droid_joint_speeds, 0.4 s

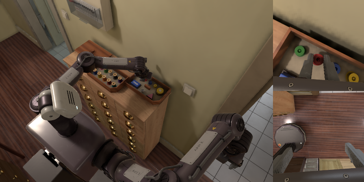R joints 7 140 -15 96 -78 49 91, 348 -530 279, 0 0 -100, 0 -100 0, 110. L joints 96 6 -108 61 -69 -14 -17, 677 59 46, 46 15 -88, 31 -95 0, 20. Torso joints 882. Base. Camera -11 -401 1087, 44 35 -83, 59 -80 -2

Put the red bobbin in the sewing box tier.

[-0.01, 0.00, 0.00, -0.01, 0.00, 0.00, 0.00, 0.00, -0.07, -0.02, -0.03, -0.04, 0.06, -0.03, -0.02, 0.71, 0.000, 0.000, 0.000, 0.000]
